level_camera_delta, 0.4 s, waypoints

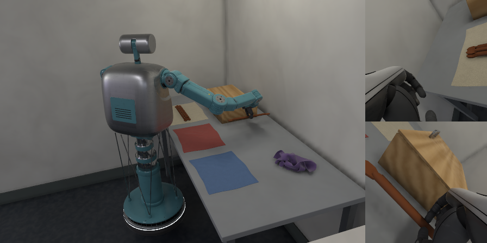R 377 909 1819, 11 99 3, -19 0 98, 4, tips 18 33 107, 18 59 108, 6 45 64. L -333 850 2172, 0 100 0, -39 0 -92, 17, tips 17 -24 106, 17 -69 107, 7 -43 74. Base. Camera 963, -4 44 90, 100 8 0

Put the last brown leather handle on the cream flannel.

R499499500500500500496t500502498i500496498m500500500 L499500500500500500499t500500500i500500500m500500500 B503536439
